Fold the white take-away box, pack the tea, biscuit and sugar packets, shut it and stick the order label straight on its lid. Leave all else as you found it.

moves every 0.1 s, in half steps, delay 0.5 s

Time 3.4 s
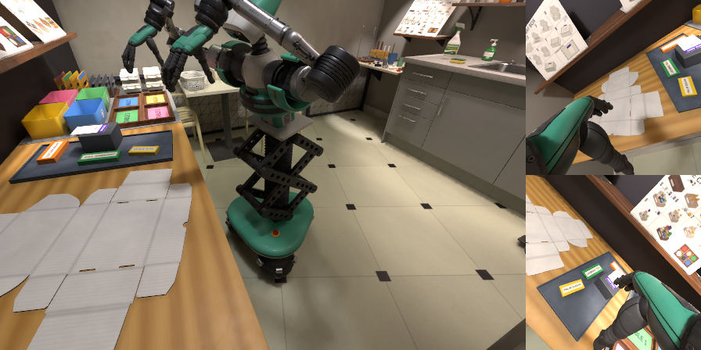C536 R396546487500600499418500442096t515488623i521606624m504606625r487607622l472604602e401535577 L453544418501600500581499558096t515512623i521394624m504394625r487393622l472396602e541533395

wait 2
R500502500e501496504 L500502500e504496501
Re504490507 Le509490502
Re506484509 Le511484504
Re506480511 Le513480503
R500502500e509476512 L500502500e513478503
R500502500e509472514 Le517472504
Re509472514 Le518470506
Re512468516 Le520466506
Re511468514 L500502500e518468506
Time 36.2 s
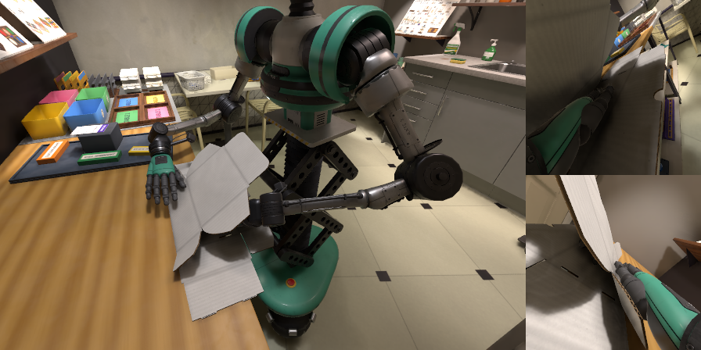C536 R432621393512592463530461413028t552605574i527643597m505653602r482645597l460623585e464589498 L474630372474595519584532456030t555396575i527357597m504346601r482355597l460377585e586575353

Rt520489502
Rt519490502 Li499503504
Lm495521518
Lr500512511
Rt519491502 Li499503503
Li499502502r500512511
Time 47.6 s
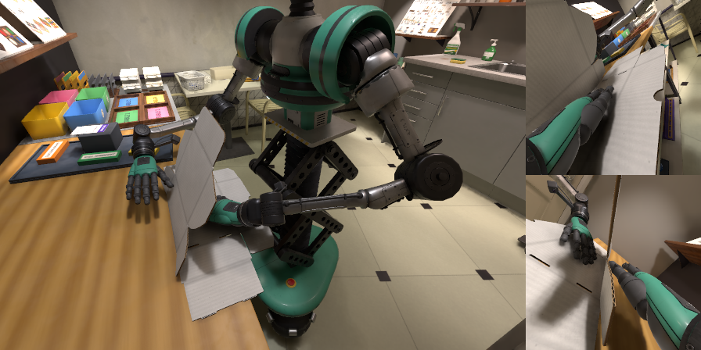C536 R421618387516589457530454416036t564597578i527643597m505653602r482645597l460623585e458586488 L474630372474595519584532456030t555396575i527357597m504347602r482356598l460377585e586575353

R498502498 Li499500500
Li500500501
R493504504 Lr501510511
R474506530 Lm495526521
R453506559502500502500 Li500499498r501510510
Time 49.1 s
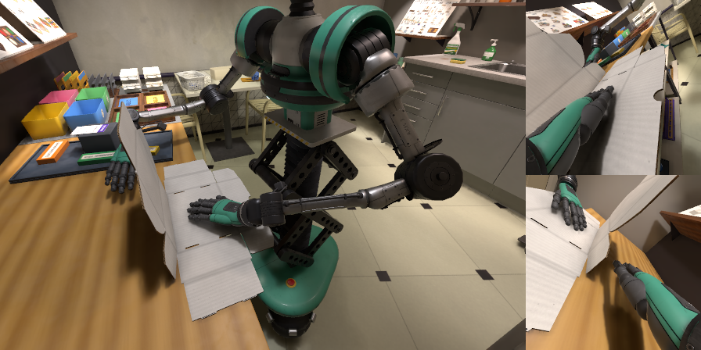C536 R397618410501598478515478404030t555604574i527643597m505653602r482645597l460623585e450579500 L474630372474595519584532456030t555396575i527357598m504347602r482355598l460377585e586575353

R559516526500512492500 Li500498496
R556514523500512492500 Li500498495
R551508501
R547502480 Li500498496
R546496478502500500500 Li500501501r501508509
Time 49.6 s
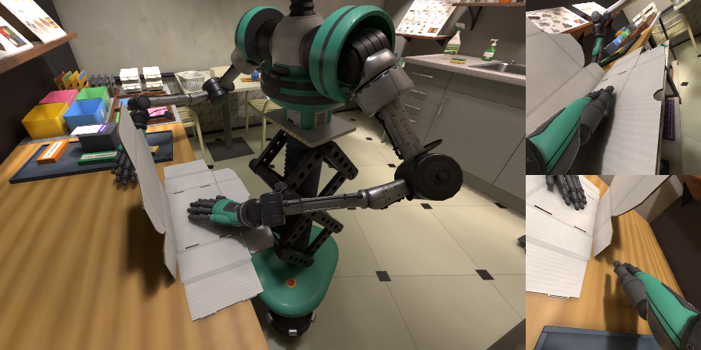C536 R399616426495600500496500400030t555604574i527643597m505653602r482645597l460623585e452576514 L474630372474595519584532456030t555396575i527357598m504347602r482355598l460377585e586575353

R547494492504500499500 Li500501503
R547492510506500499500 Li500502504r500508508
R549488518506500499500 Lr501511510
R549488518508500498500 Lm495527521
R552488512508500498500i501500499 Lr500509508
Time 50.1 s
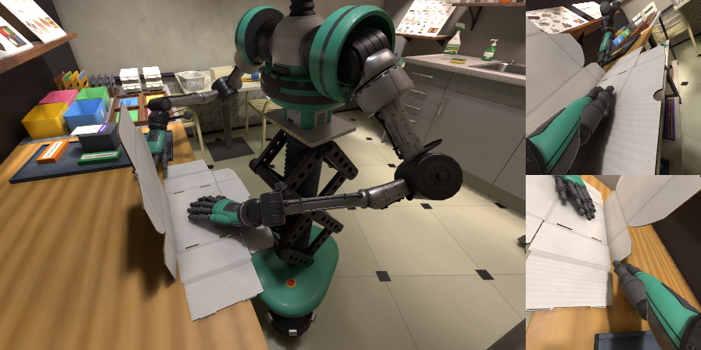C536 R414619429499600500489500401030t555604574i527643597m505653602r482645597l460623585e459578523 L474630372474595519584532456031t555396575i527355593m504346602r482355598l460377585e586575353

R552488505508500498500
R553488497508498498500i502501499
R550490487508498498500 Lr501509509
R548488475508500498500i502500500 Lm496527521r501510510
R546488468508500498500
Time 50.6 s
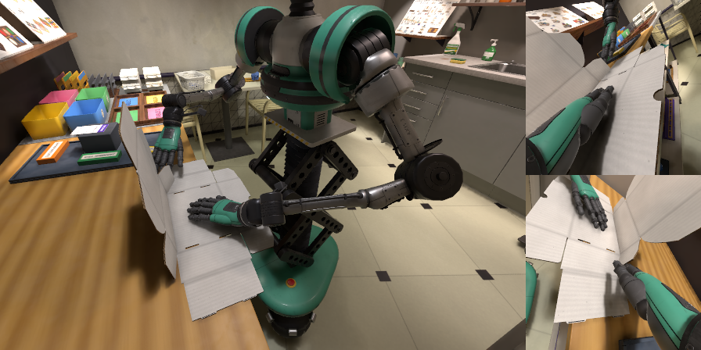C536 R427616431500600504488504401030t555604574i526643597m505653602r482645597l460623585e462576528 L474630372474595519584532456030t555396575i527356597m504346602r482355598l460377585e586575353

R544490464508502498500 Lr501509510
R540492457508508498500
R532492450508514498500i499500500 Lr500509509
R525492446508518498500 Lr500508508
R519494445510520498500
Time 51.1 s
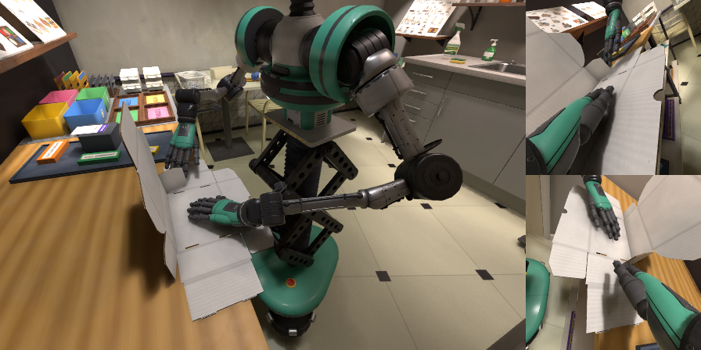C536 R441613430501599511488511401030t555604574i527643597m505653602r482645597l460623585e464578528 L474630372474595519584532456030t555396575i527356597m504347602r482356597l460377585e586575353

R512494442510520498500 Li500499499
R506496441507522496500
R503496446505524497500m501501499 Li500501500
R502498453506526499500 Li500500499
R501500459506528499500 Li500501500
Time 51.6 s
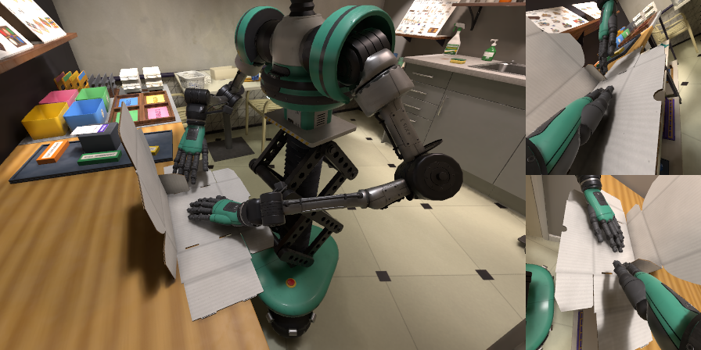C536 R451610420504598518478518404029t556604574i527643596m504653602r482645597l460623585e463585513 L474630372474595519584532456030t555396575i527356597m504347602r482355598l460377585e586575353

R500500463504528499500
R499502478502518500500
R497502495500502500500m499501499 Li500500501
R496504528496478501500
R494504559492460502500 Lm495528522
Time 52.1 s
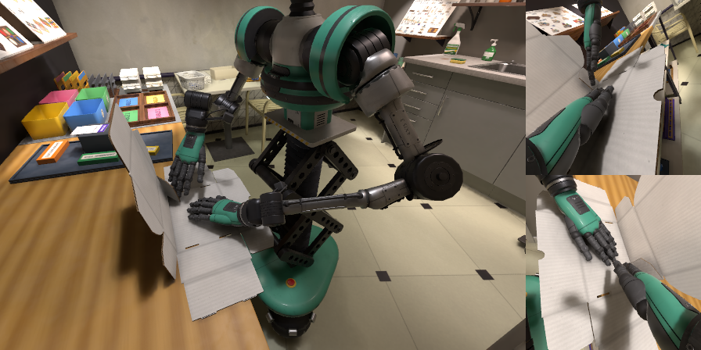C536 R454609406511597523459525412029t556604574i527643596m505653602r482645597l460623585e463589494 L474630372474595519584532456030t555396575i527356596m504347602r482355598l460377585e586575353

R487506574490456502500 Lr500509508
R481508576488460502500 Li500500499
R474508571490468502500
R469508566490476502500m500499500 L507526496i500501500r501509509
R460510562492482500500 L507508494496500482500i500500501r501510510
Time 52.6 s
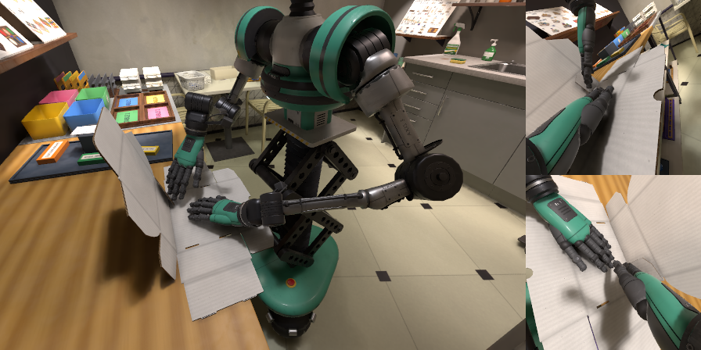C536 R454609404513597523453526416030t556604574i527643596m505654602r482645597l460623585e463589491 L474630372474595519584532456030t555396575i527356596m505346602r482355597l460377585e586575353

R451508559492488500500e508462576 L504484491493498487500
R449494558490494500500e511458571 L499462486494494491500
R453478557486498501500 L496444480496492493500m497520514r500504504
R453470557484500501500 L494426471500490492500i500500499m499511506r500493494
R453470557482500502500m500500501 L491414467502490491500m502493495r499491492
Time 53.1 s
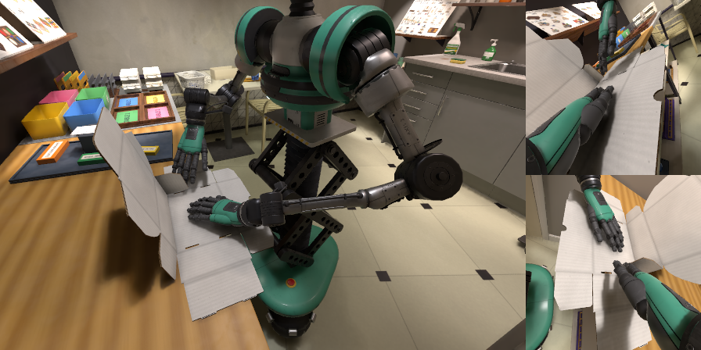C536 R449610423502599516482516403030t556604574i527643596m504654602r482645597l460623585e463583518 L474630372474595519584532456030t555396575i527357596m504347602r482356597l460377585e586575353

R451470557482500502500e522446557 L490410463504488491500i500500499m503478484r499492492
R454472553484502501500e526460544 L490408463505488493500m503478483
R470482533 L490408463505488493500i500500501r500498498
R490494512498500500500 L491414467505490493500m501494494
L493446477m501497497
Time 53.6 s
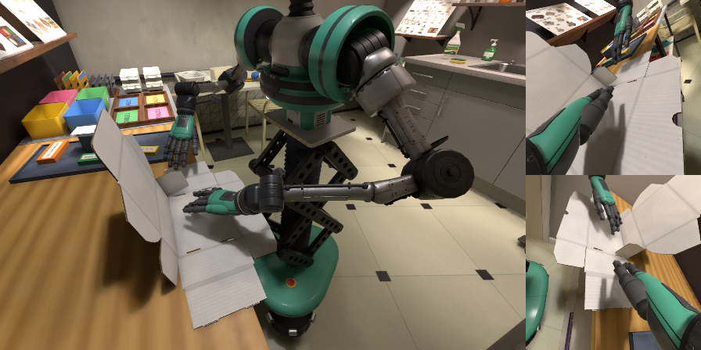C536 R437607438500600504488504401029t556604574i527643596m504653601r482645597l460623585e465570538 L473618367476596515587528459017t555396575i527357597m500372622r483364606l460377585e587570348

Lr500500499
Li500500499r500501500
hold
Li500500499
Lt511507504i499504505m500503502
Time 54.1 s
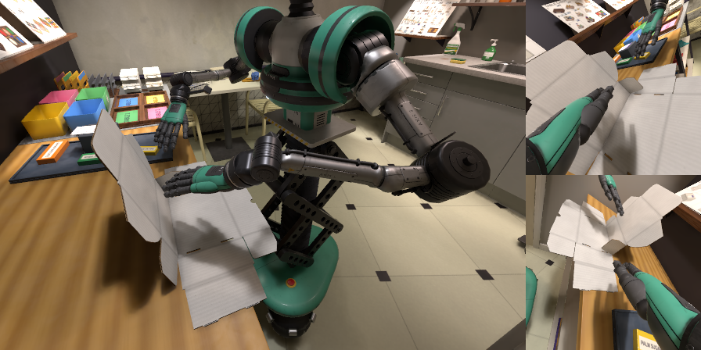C536 R428601448499600493488493401029t556604574i527643596m504653602r482645597l460623585e470561548 L471594358481597517592523469029t555396575i527356597m504348604r482355597l460377585e584563340

Lt523532520i497515516m500511510r501505506l501501501
Lt514562538i496524521m500526518r503514513l503506507
Lt479585545i496531521m499533517r504523517l507510511
Lt442585529m499531511r504524515l510515513
Li498513506m500521505r502516509l507510508
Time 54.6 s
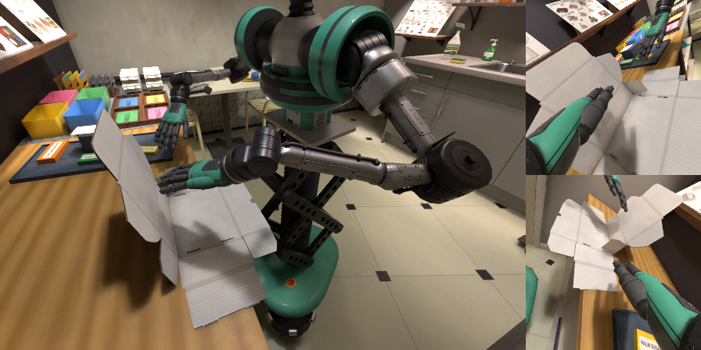C536 R428602448499600493488493401029t556604574i527643596m504653602r482645597l460623585e470561548 L470592357482597517593523470030t555396575i527357596m504346602r482356598l460377585e583563339

Lt472528499i499505502r501514506
Lt493511498r501510503l501502502
Lt494504499l501503502
Ll502503502 B493503495
B482508487
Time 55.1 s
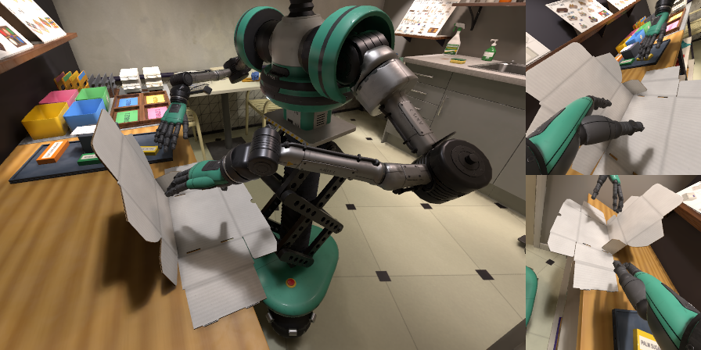C536 R428602448499600493488493401029t556604574i527643596m504653602r482645597l460623585e470561548 L470592357482597517593523470083t549484625i522389622m504383623r486378615l467387596e583563339

B469514479
B460518472
B453522467
B450523465
B451523465
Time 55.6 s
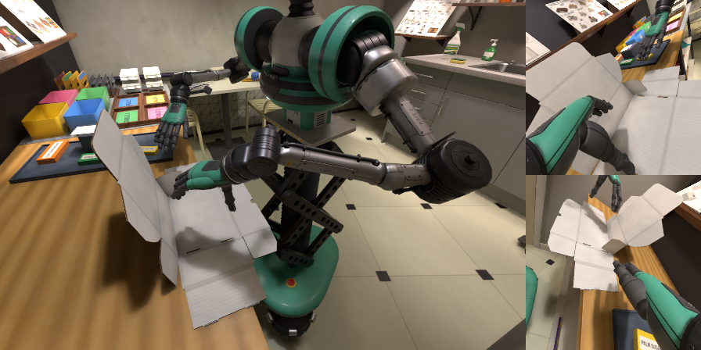C536 R428602448499600493488493401029t556604574i527643596m504653602r482645597l460623585e472561548 L470592357482597517593522469096t516512623i521394624m504393625r488393621l471395602e584563339

B456520469
B464516475
B475511483
B488505491
hold
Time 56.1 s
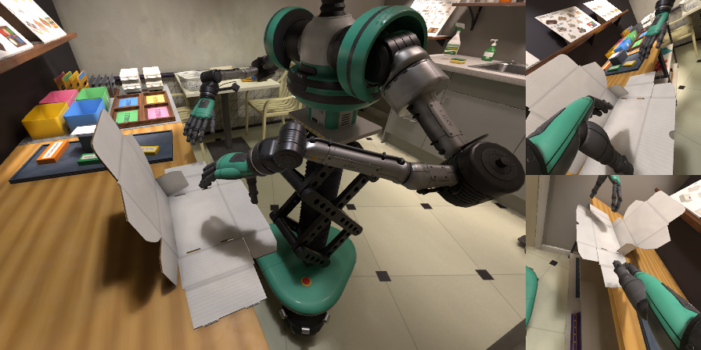C536 R453602461498600493478493403029t556604574i527643596m504653602r482645597l460623585e505561556 L485592366484597519589523460096t515512623i521394624m504393625r488393621l472396602e596563336

hold
L496500501
hold
hold
hold
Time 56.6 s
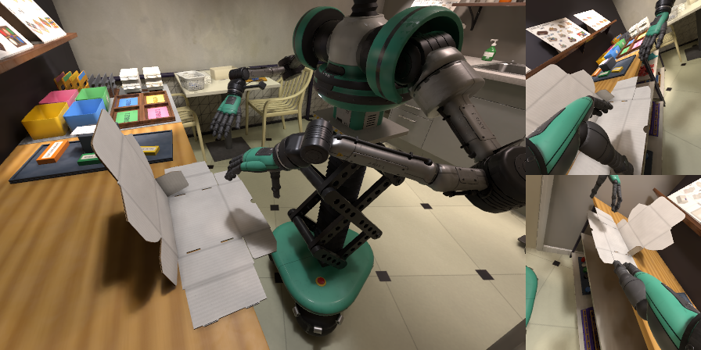C536 R473601468497600494470493405029t556604574i527643596m504653602r482645597l460623585e532561559 L498591372485597520585523453096t515512623i521394624m504393625r488393621l472396602e604563333

hold
R512516487494496501500 L480500492496508499500t500498501i500502501m500503501r500502500l500501501
R527530474488490502500 L462500486493516497500t500495502i500503501m500502501r500505500l500504502
R536538468484488503500 L455500481491520496500t500482504i500509503m500505501
R536538468484488501500 L455502483491522496500t500496501i500503501m500504500r500505500l500502501
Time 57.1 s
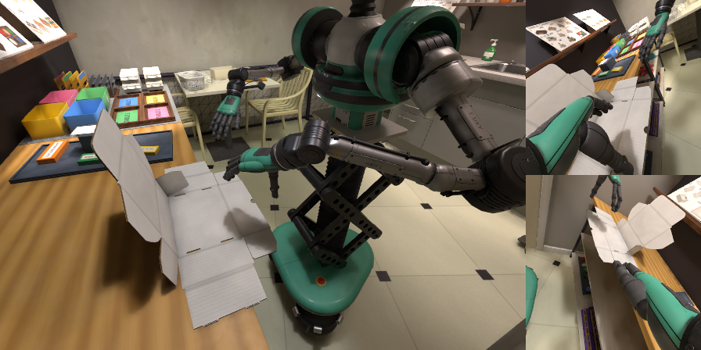C536 R472602468497600494470493405029t556604574i527643596m504653602r482645597l460623585e532561559 L497592372485597520585523453096t515512623i521394624m504393625r488393621l472396602e604563333

R536538468484488501500 L455500483491522496500t500499499i500504500
R534538468484488503500 L455500483491520496500t500502498m500503499r500505501l500501501
R534538468484488503500 L455500483491520498500t500499499i500502499m500504499l500504502
R534538468484490501500 L455502483491520498500t500496500i500503500m500504500r500505500l500506503
R532538469486490501500 L455500483491522498500i500504500m500505500l500502501
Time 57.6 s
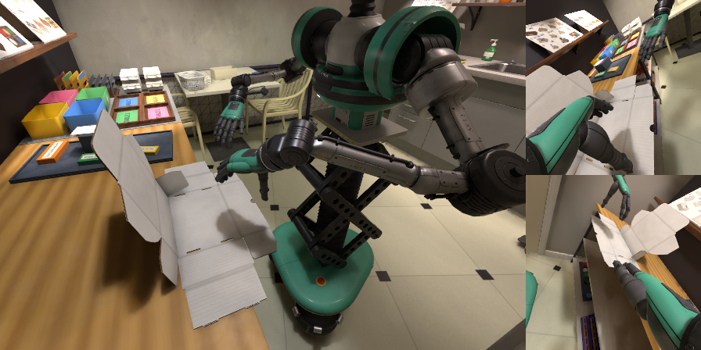C536 R476607464497599487476486404029t556604574i527643596m504653602r482645597l460623585e535564558 L490592369489598517581519444094t515505625i521398625m504396626r488398621l472399604e595564332

R530536467486492503500 L455500483491522496500t500491501i500504501m500503501r500504500l500503501
R525536466488494502500 L455502483489520496500t500479500i500509501m500505500r499503500l501504502
R523538464488496501500 L455504483489520498500t500497500i500503500m500504500r499505500l500503501
R521538463488496501500 L460508484491518498500t500502499m500505500l500502501
R519538463488498502500 L465516487493516497500i500500499m500505500r500503500l500502501
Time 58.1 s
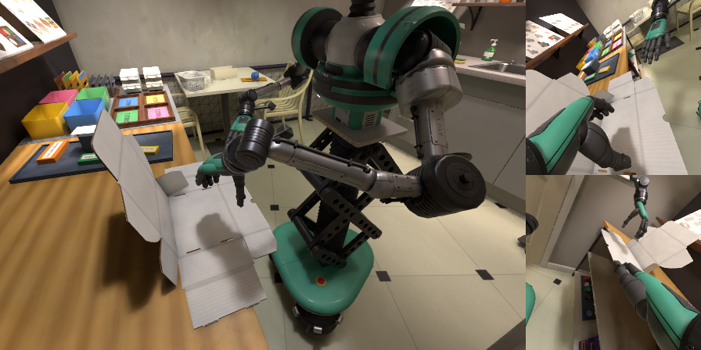C536 R485617455497596473486472405029t556604574i527643596m504653602r482645597l460623585e541570555 L479592364495599511569511428084t515502624i521403625m504402625r488404622l472403606e576566333

R519536463490498502500 L469536488494512499500
R517536464490500500500 L476558491496508499500t500497500i500499500m500501500
R517536464490500500500 L484576493t500500501i500502500
R516538462490500502500 L489580494t500501500i500502500
R516538462490500502500 L493570495t500501500
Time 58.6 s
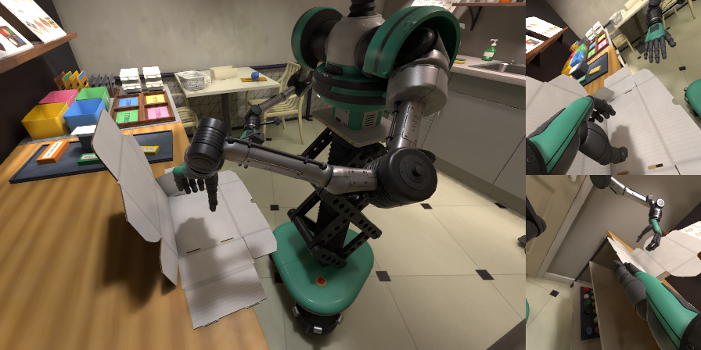C536 R491627445497592462492462408029t556604574i527643596m504653602r482645597l460623585e545577549 L467594360499600503554503416067t515492625i521410626m504409625r487411621l472408608e559564337

R517536464490500500500 L496554499
R517536464490500500500 L500540500
R516534460492500500500 L500530500
R500520441 L502532498m499499500
R481502422498500500500
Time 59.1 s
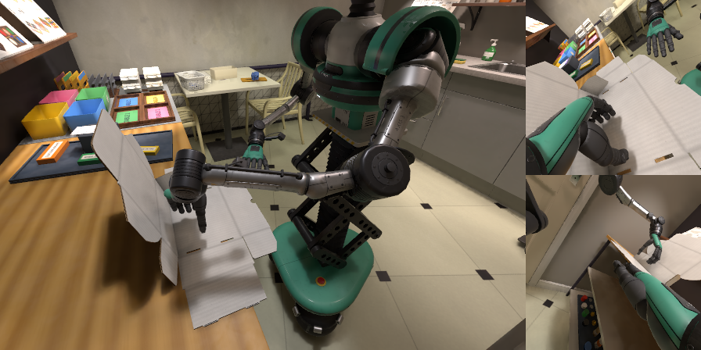C536 R495637435496589454493454412029t556604574i527643596m504653602r482645597l460623585e549584540 L461609357501600500549500413066t515493625i521412626m504412625r487412622l473410609e552566342

R472492414 Li500499500
R475486421502502500500 L503532497
R487468450504504501500 Li500498500m500499501
R498450480506506501500 Lt499498500
R502442498510506498500 Lt499497500m499498501
